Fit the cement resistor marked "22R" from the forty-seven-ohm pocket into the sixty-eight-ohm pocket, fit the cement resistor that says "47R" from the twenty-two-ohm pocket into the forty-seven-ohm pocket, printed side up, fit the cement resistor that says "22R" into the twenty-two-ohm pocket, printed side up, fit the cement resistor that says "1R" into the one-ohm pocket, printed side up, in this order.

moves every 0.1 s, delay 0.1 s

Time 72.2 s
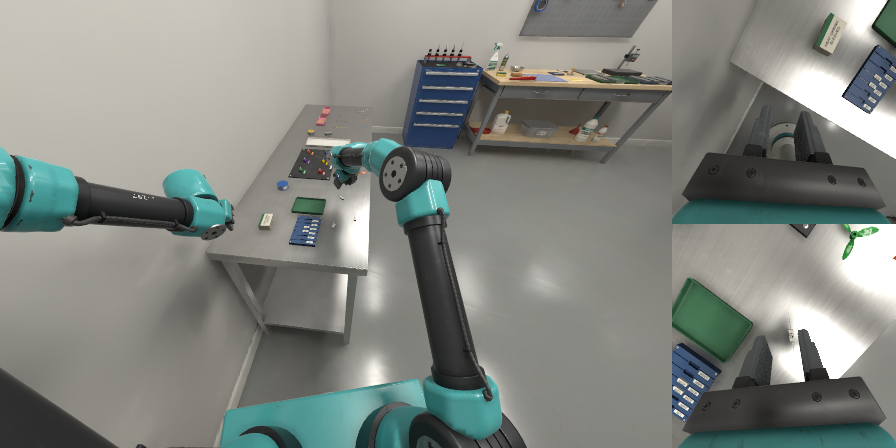C545 R501647458472589537578498562030 L412620367490591541597500524030

R497515506498501499495
R498510503499501500500
R500505501
hold
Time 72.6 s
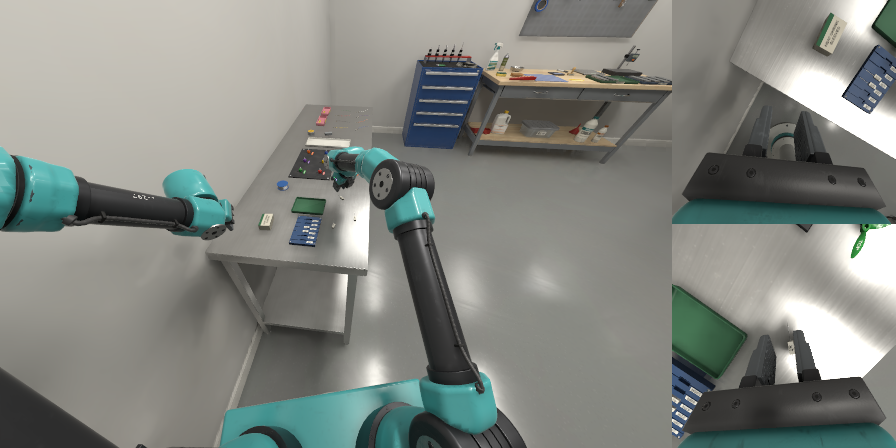C545 R500653460473590535579500561025 L412620367490591541597500524030

hold
R500500500
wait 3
R501504500
R502509500
R503516500499500500500
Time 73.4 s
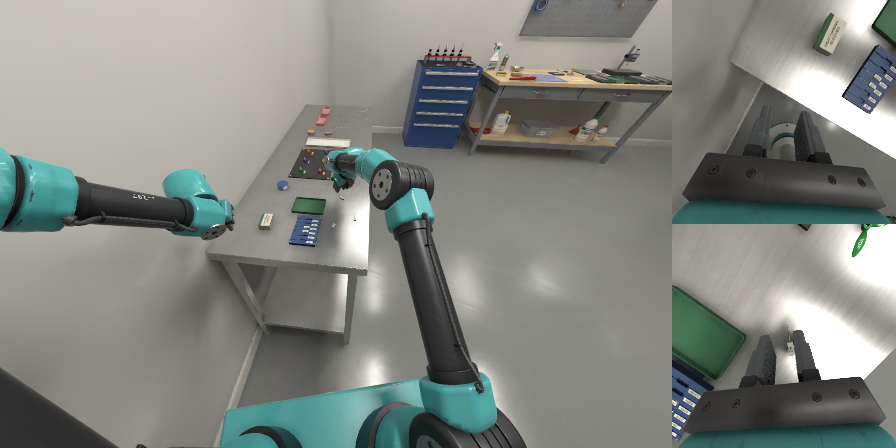C545 R500654460473590535579500561025 L412620367490591541597500524030

R503519500
R503518500
R502512500
R501507500
